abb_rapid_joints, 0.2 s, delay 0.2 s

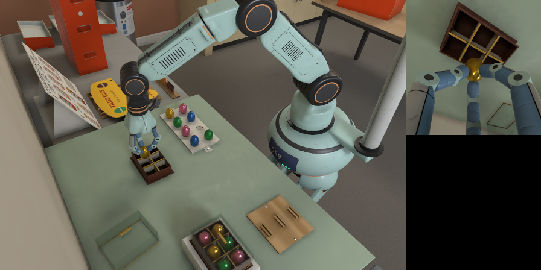R joints 18 31 84 4 55 -110, 519 -173 101, 0 0 -100, 0 100 0, 17, tips 0 -15 146, 15 9 146, -14 8 146. Torso joints 214. Base. Camera 759 506 800, -42 -61 -68, -84 55 3
MoveAbsJ [18.1,31.3,83.5,3.9,55.4,-110.0], vmax, fine, tool0;
g_MoveTo 16.9;
Set_thumb [0.0,-15.4,146.4];
Set_index [15.0,8.8,146.1];
Set_middle [-14.3,8.3,146.4];
Set_torso [214.3];
Set_base [0.0,0.0,0.0];

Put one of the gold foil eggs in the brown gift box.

MoveAbsJ [18.1,32.7,83.6,4.0,53.9,-110.1], vmax, fine, tool0;
g_MoveTo 2.0;
Set_thumb [0.0,-7.1,142.4];
Set_index [4.7,3.1,141.0];
Set_middle [-4.2,1.8,140.2];
